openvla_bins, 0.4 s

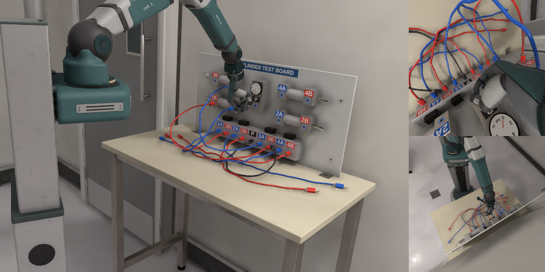R 174 -105 1506, 71 68 18, -59 43 69, 0, tips 18 39 106, 19 51 108, 7 43 69. Base. Camera 1396, 5 -95 -31

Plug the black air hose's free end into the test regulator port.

119 140 100 140 165 149 29 128 120 129 127 139 128 127 128 132 128 128 128
